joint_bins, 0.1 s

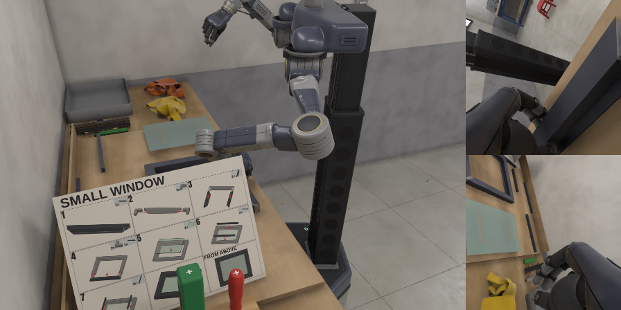R joints 90 80 -50 115 108 -81 -42, 395 -301 333, 42 -8 -90, 47 87 14, 4, tips 15 37 124, 24 56 125, 6 57 125, -10 40 66, -21 39 60. L joints 84 74 -109 95 113 -94 -158, 284 285 40, 14 -43 -89, 94 33 -1, 24, tips 15 -27 124, 23 -66 126, 6 -66 125, -10 -43 56, -22 -41 51. Torso joints 625. Base. Camera 276 1322 749, 2 -86 -51, -100 -1 -1

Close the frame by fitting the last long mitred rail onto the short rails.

128 128 128 128 128 128 128 12 128 128 128 128 128 128 128 128 128 128 128 128 128 128 128 126 128 129 125 129 127 127 25 128 128 128 128 128 128 128 128 128 128 128 128 128 128 128 128 128 128 128
